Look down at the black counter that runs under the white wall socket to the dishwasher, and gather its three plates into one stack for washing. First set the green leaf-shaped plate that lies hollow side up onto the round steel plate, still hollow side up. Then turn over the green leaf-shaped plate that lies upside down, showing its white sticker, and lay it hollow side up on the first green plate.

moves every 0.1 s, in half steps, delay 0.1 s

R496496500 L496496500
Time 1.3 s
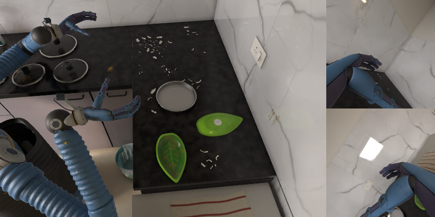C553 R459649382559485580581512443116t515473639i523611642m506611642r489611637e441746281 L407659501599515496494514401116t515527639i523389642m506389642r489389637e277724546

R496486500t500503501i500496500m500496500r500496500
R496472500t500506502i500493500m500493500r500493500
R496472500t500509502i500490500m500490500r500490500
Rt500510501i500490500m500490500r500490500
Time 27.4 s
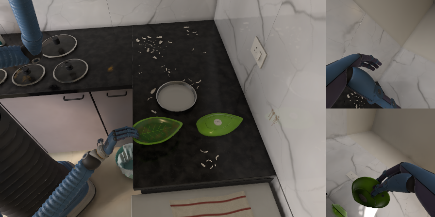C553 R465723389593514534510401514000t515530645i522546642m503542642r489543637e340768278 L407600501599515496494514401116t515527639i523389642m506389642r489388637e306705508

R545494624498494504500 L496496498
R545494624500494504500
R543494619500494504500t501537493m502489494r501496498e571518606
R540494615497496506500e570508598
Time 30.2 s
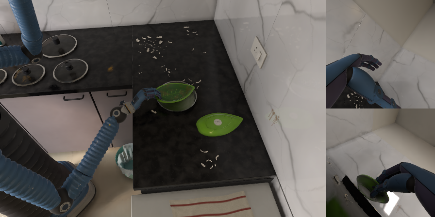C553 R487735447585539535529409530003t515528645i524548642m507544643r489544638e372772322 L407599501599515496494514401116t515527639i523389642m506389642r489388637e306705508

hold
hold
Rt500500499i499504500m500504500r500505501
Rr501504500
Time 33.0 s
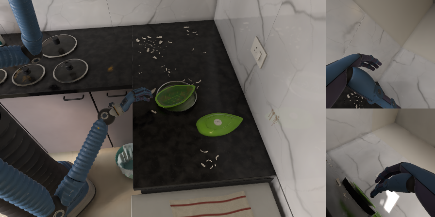C553 R474730440583545533537412530025t515529644i523569643m507569643r489571640e370772313 L407599501599515496494514401116t515527639i523389642m506389642r489388637e306705508

R518456468496508538500i500500499e584460485
R518464468496508538500r500499498e577462492
R515468471496508534500
R511476477497506528500
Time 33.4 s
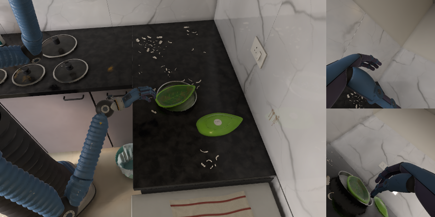C553 R478724433569567528560426529025t515529644i523569642m506569643r489570637e385764311 L407600501599515496494514401116t515527639i523389642m506389642r489388637e306705508

R508480483498504520500
R505484488498504514500
hold
hold
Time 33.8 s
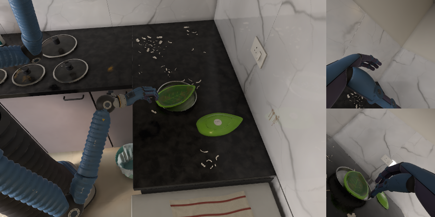C553 R479722430562574525569433528025t515529644i523569642m506569643r489570637e390762312 L407599501599515496494514401116t515527639i523389642m506389642r489388637e306705508

hold
hold
Rt511506500i501511502m500504501
Rt542525492i502533502m500521507r500511503
Rt557547475i503564489m500558503r498539504
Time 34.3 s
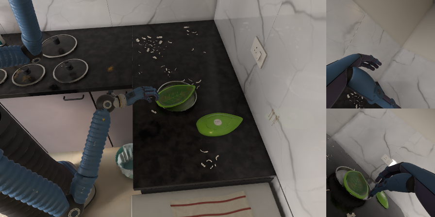C553 R479722430562574525569433528028t533537644i524583644m506576646r489573638e390762312 L407599501599515496494514401116t515527639i523389642m506389642r489388637e306705508

Rt544563456i503573471m499582485r495567493
Rt509563450i501549473m498573470r494568479
Rt491541466m498541474r495544478
Rt488519485i500509491m499515487r498518486
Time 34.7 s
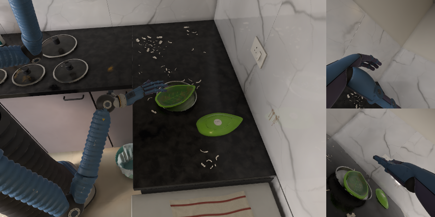C553 R479722430562574525569433528033t572613588i526655617m504667623r483652623e390762312 L407599501599515496494514401116t515527639i523389642m506389642r489388637e306705508

Rt490507496m500505495r499511490
Rt493504498m500502497r499507492
R502498498500500502500
R513504493500500504500
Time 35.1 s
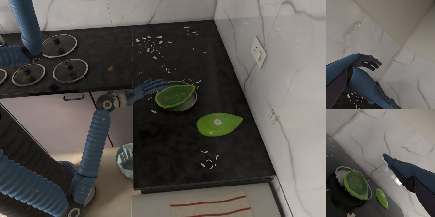C553 R479722430562575525569433528031t562620584i527661611m504672618r482662612e390762312 L407599501599515496494514401116t515527639i523389642m506389642r489388637e306705508

R528510485497502506500
R541516478497502508500
R553522474497502512500e526480485
R568528467497502514500e532474481
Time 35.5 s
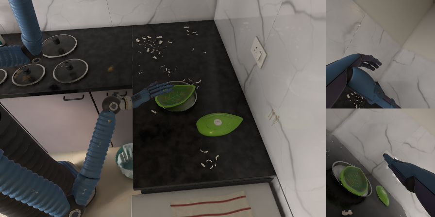C553 R488727426557579523574439529031t562620583i527661611m504672617r482662612e393759310 L407599501599515496494514401116t515527639i523389642m506389642r489388637e306705508

R583534461494504515500e536470484
R593540456494504519500e540468486
R600542452494504519500e545464491
R602544453492504519500e547464495
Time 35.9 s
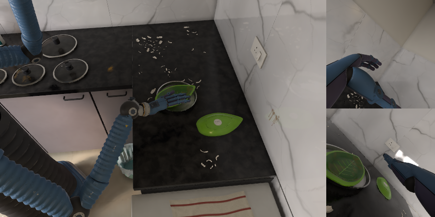C553 R508736417546587517582451529031t562620583i527661611m504672617r481662612e402752306 L407599501599515496494514401116t515527639i523389642m506389642r489388637e306705508

R600542452494506519500e546464501
R591538456494506517500
R579534462494504515500
R564530471495502512500
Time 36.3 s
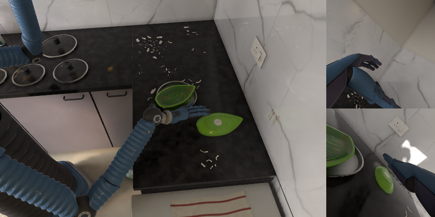C553 R527746408534593511589464528031t562620583i527661611m504672617r481662612e411745307 L407600501599515496494514401116t515527639i523389642m506389642r489388637e306705508

R549530477497502508500
R532528485499502506500
R521528492
R512530497
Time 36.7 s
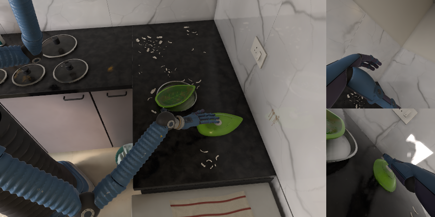C553 R536754404529595510591469528031t562620583i527661611m504672617r481662612e414743309 L407599501599515496494514401116t515527639i523389642m506389642r489388637e306705508

R508530501
R506528503498500500500
R502520502r500499502
Rm500498503r500499502
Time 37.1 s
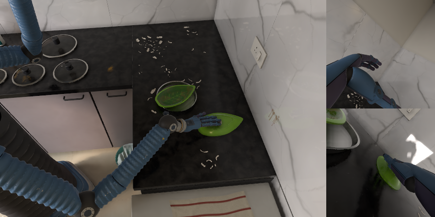C553 R538759404531595510590467528033t562620583i527663609m504675613r481664609e413744310 L407599501599515496494514401116t515527639i523389642m506389642r489388637e306705508

R498510500i500498503
R498508500499500506500i500497504m500496505r501498503
Rm500494507r501497504
R492506499i500497503m500494508r501496505
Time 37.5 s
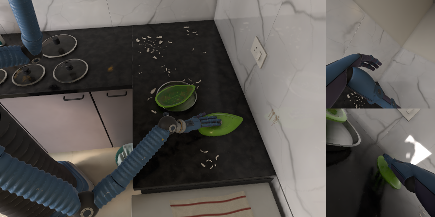C553 R538759404532594510590466528034t562620583i527663608m504676613r482665609e412745310 L407599501599515496494514401116t515527639i523389642m506389642r489388637e306705508

R480506496i500497504m500493508r500496505
R465506490i500496505m500493509r500495506
R449504486i500495506m500494508
R436504481i500494506m500493509
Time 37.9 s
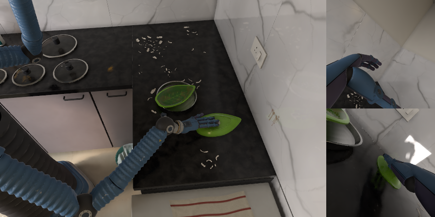C553 R532759403532594510590466528034t562620583i527663609m504676614r482665610e409747306 L407599501599515496494514401116t515527639i523389642m506389642r489388637e306705508

R424504480m500493508e470512461
R412506478m500491509r500495505e463514456
R402506477e457516455
R396506479i500496504m500492508r500496504
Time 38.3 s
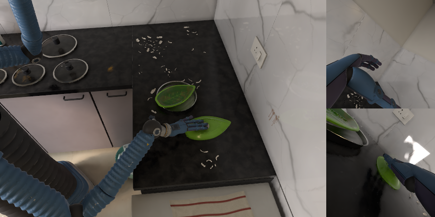C553 R516758398533594510590465528031t562620583i527660612m504673618r482662613e400750295 L407599501599515496494514401116t515527639i523389642m506389642r489388637e306705508

R394506478m500494506
R391506482i500497504m500494505
R391506484i500497503m500495504
R393506486i500498502m500496502r501499502
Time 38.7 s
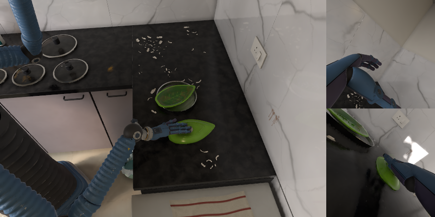C553 R494758394533594511590465527029t562620583i527659613m504672619r481661614e387755286 L407599501599515496494514401116t515527639i523389642m506389642r489388637e306705508

R393504488i501499501m500498501e451512469
R392502490m500498500r501499501e453510471
R390500494m500497501r500499501e450512477
R392500496i500499502m500496502e450514482
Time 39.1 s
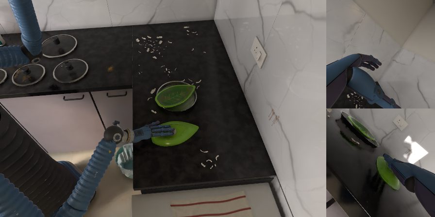C553 R472758391532594510590467528031t562620583i527660612m504673616r482663612e375758279 L407599501599515496494514401116t515527639i523389642m506389642r489388637e306705508

R394498499m500495504r500498502e449514486
R399498501m500497503e451512489
R407498502i500499501m500499502e456512493
R421498504m500497504e464510496
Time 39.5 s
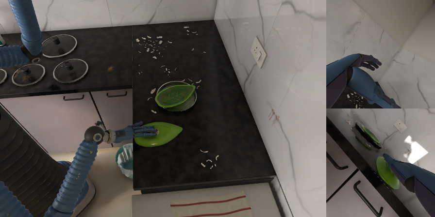C553 R452758391531595510590467528030t562620583i527660612m504671616r482662613e363761276 L407599501599515496494514401116t515527639i523389642m506389642r489388637e306705508

R437498503m500498503e472508499
R451498503i500499500m501497505e480506500
R466498502e488504501
R476498501m501495506e494504503
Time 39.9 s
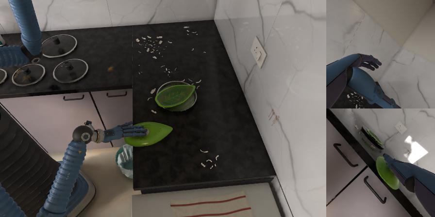C553 R442758392531595510591468528031t562620583i527660611m504673616r482662613e358763276 L407600501599515496494514401116t515527639i523389642m506389642r489388637e306705508

R482498502i500499501m501496505r500499501e496502504
R486494502i500501500m501496505e500502504
R490486501i500499501e510500505
R494478499i500501500m501497504e515500508
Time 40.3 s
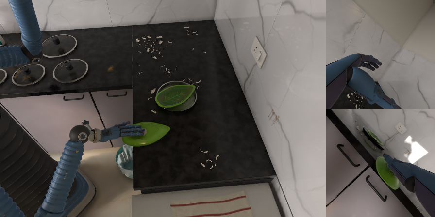C553 R440756392530595510591468528030t562620583i527660612m504671619r482661613e357763276 L407599501599515496494514401116t515527639i523389642m506389642r489388637e306705508

R498470500500502502500r500501499e519500512
R498460502500504500500m500501499e522502518
R498452502500506500500i500501498m499503497e525504525
R498448500500508500500i500502497m499503497e529506531
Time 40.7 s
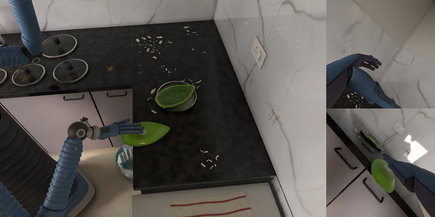C553 R440749392530595509592469525030t562620583i527661612m505671620r482662613e361763280 L407599501599515496494514401116t515527639i523389642m506389642r489388637e306705508

R498446500500510500500i500502497e531504531
R498456500i500501498m500500499e525504527
Rm500500499e513502513
R498492500498502498500i500503497m500500499
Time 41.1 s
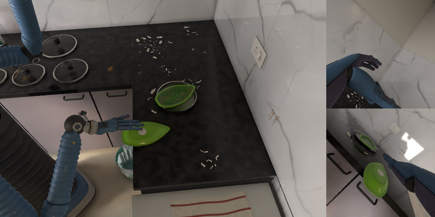C553 R440742392530595508593469521029t562620583i527658615m504672618r482662613e366764285 L407600501599515496494514401116t515527639i523389642m506389642r489388637e306705508

Ri500503496
R496496500500500500500
Rt503498501i501500500
Rt520483509i500492507m501493507r500498502
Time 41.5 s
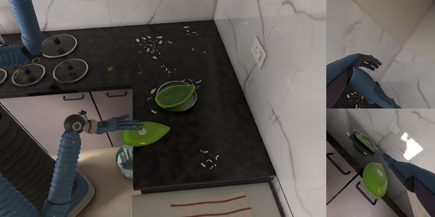C553 R440741392530595507593469521030t562620584i527658615m504672617r482662613e366764285 L407599501599515496494514401116t515527639i523389642m506389642r489388637e306705508

Rt529450530i498474519m501476518r503488511
Rt509413549i497465522m502460522r505473519
Rt460390548i497465516m501455514r506464517
Rt432406526i498479507m501468507r504470512
